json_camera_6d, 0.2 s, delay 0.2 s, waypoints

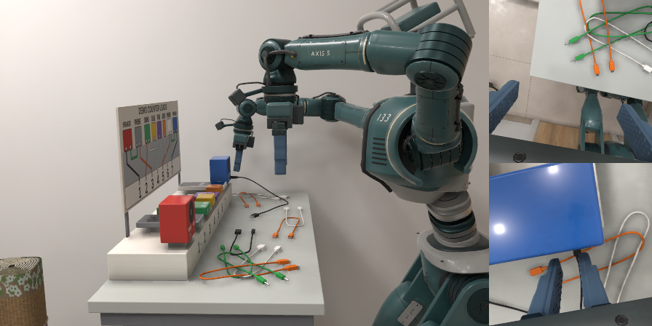R -26 15 1790, -15 98 16, 6 -15 99, 20. L 72 1 1014, 3 99 14, 9 -14 99, 110. Base. Camera 392, -3 -99 -14
{"right": {"position": [-0.026, 0.015, 1.790], "rotation": [-0.987, -0.157, 0.033, 0.056, -0.149, 0.987], "gripper": 0.020}, "left": {"position": [0.072, 0.001, 1.014], "rotation": [-0.995, 0.016, 0.097, 0.094, -0.144, 0.985], "gripper": 0.110}, "base": [0.000, 0.000, 0.000]}

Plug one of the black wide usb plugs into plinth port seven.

{"right": {"position": [-0.002, 0.020, 1.701], "rotation": [-0.944, -0.046, -0.326, -0.318, -0.127, 0.940], "gripper": 0.021}, "left": {"position": [0.072, 0.001, 1.014], "rotation": [-0.995, 0.016, 0.097, 0.094, -0.144, 0.985], "gripper": 0.110}, "base": [0.000, 0.000, 0.000]}
